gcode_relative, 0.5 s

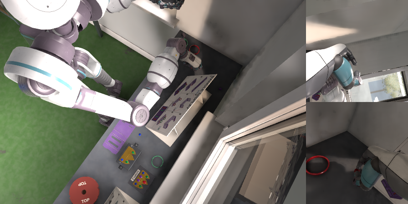R 556 281 32, 1 2 -100, 99 -17 0, 2, tips 25 41 133, 27 72 136, 9 55 80. L 377 366 433, 44 -83 34, -90 -42 13, 12, tips 24 -36 133, 26 -81 135, 9 -54 93. Camera 513 -391 1420, -9 26 -96, 96 29 -1

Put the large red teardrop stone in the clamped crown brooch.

T1 G91 G1 X-17.7 Y-30.0 Z109.9 A2.9 B0.6 C5.1 S0.6
T1 M100 (thumb) -0.7 -0.9 1.0
T1 M100 (index) -0.7 0.8 1.0
T1 M100 (middle) 0.0 -0.1 3.3
T2 G91 G1 X0.0 Y-0.1 Z0.0 A0.0 B0.0 C0.0 S11.5
